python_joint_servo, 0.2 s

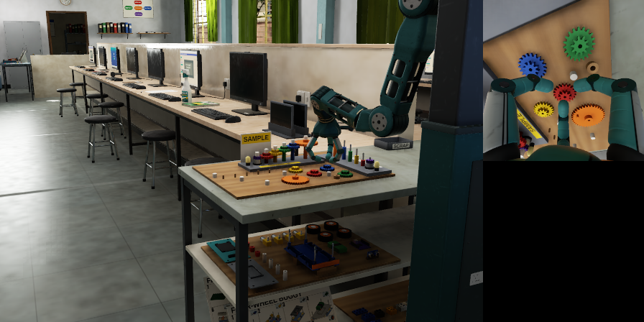R joints -14 9 98 -35 -86 -123, 463 32 828, 0 -1 -100, -69 73 0, 36, tips 0 -26 136, 23 13 137, -23 13 137. Torso joints 714. Base. Camera -960 968 1241, 89 -38 -24, -40 -92 0
arm.servo_j([-0.250, 0.149, 1.715, -0.607, -1.498, -2.149])
arm.gripper.move(0.036)
arm.move_thumb(0.000, -0.026, 0.136)
arm.move_index(0.023, 0.013, 0.137)
arm.move_middle(-0.023, 0.013, 0.137)
torso.move(0.714)
base.move(0.000, 0.000, 0.000)

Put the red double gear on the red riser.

arm.servo_j([-0.313, 0.160, 1.647, -0.564, -1.395, -2.193])
arm.move_index(0.023, 0.014, 0.137)
arm.move_middle(-0.022, 0.013, 0.136)
